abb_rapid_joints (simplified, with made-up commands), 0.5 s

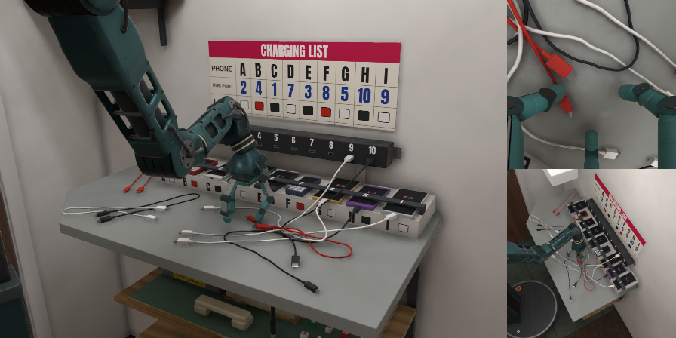R joints -32 26 75 -31 -97 -113, 457 194 26, -22 2 -98, -72 67 17, 74, tips 0 -45 152, 40 23 152, -40 23 153. Torso joints 756. Base. Camera -127 -645 491, 57 76 -33, 79 -61 -3
MoveAbsJ [-32.1,26.0,74.8,-30.9,-97.5,-113.2], v10, fine, tool0;
g_MoveTo 74.4;
Set_thumb [0.0,-45.1,152.3];
Set_index [39.6,22.9,152.1];
Set_middle [-39.6,22.8,152.8];
Set_torso [755.9];
Set_base [0.0,0.0,0.0];

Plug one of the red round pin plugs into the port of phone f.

MoveAbsJ [-35.2,27.6,71.8,-30.7,-97.8,-110.0], v50, fine, tool0;
g_MoveTo 74.1;
Set_thumb [0.0,-45.1,151.8];
Set_index [39.6,22.6,152.1];
Set_middle [-39.7,22.5,152.9];
